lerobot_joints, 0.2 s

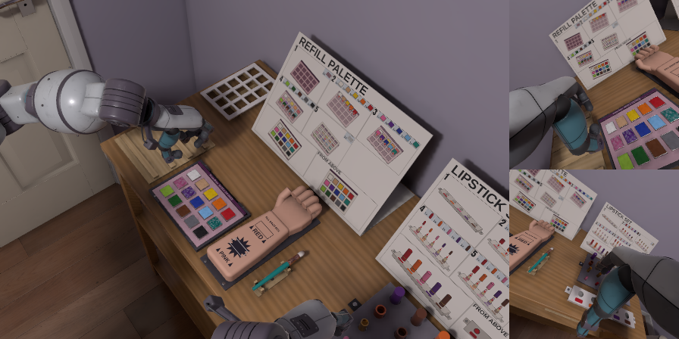R joints 90 63 -27 132 -115 101 -130, 626 -299 182, 0 0 -100, 100 0 0, 119, tips 21 -14 152, 30 130 154, 6 130 155. L joints 93 55 -43 126 52 -97 57, 696 242 102, -1 -1 -100, -100 -8 1, 19, tips 24 -31 133, 25 -86 135, 9 -54 93. Torso joints 269. Camera 402 -493 1083, 33 49 -81, 83 -55 0
{"right_j1.pos": 90.1, "right_j2.pos": 63.1, "right_j3.pos": -26.9, "right_j4.pos": 131.9, "right_j5.pos": -114.9, "right_j6.pos": 100.9, "right_j7.pos": -130.4, "right_grip.pos": 100, "right_thumb_x.pos": 21.3, "right_thumb_y.pos": -13.5, "right_thumb_z.pos": 151.9, "right_index_x.pos": 30.0, "right_index_y.pos": 129.6, "right_index_z.pos": 153.6, "right_middle_x.pos": 5.7, "right_middle_y.pos": 130.2, "right_middle_z.pos": 154.5, "left_j1.pos": 93.4, "left_j2.pos": 55.4, "left_j3.pos": -42.9, "left_j4.pos": 125.9, "left_j5.pos": 52.1, "left_j6.pos": -97.0, "left_j7.pos": 56.6, "left_grip.pos": 16, "left_thumb_x.pos": 24.3, "left_thumb_y.pos": -30.6, "left_thumb_z.pos": 132.9, "left_index_x.pos": 25.3, "left_index_y.pos": -86.0, "left_index_z.pos": 135.1, "left_middle_x.pos": 8.9, "left_middle_y.pos": -54.3, "left_middle_z.pos": 92.8, "t1.pos": 268.5}

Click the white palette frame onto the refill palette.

{"right_j1.pos": 90.1, "right_j2.pos": 63.1, "right_j3.pos": -26.9, "right_j4.pos": 131.9, "right_j5.pos": -115.0, "right_j6.pos": 100.9, "right_j7.pos": -130.4, "right_grip.pos": 100, "right_thumb_x.pos": 21.2, "right_thumb_y.pos": -13.5, "right_thumb_z.pos": 151.9, "right_index_x.pos": 30.0, "right_index_y.pos": 129.5, "right_index_z.pos": 153.6, "right_middle_x.pos": 5.7, "right_middle_y.pos": 130.2, "right_middle_z.pos": 154.5, "left_j1.pos": 93.1, "left_j2.pos": 55.5, "left_j3.pos": -42.6, "left_j4.pos": 121.2, "left_j5.pos": 51.7, "left_j6.pos": -94.0, "left_j7.pos": 52.7, "left_grip.pos": 23, "left_thumb_x.pos": 24.3, "left_thumb_y.pos": -25.4, "left_thumb_z.pos": 133.7, "left_index_x.pos": 24.5, "left_index_y.pos": -91.1, "left_index_z.pos": 135.1, "left_middle_x.pos": 8.9, "left_middle_y.pos": -54.3, "left_middle_z.pos": 92.9, "t1.pos": 268.5}
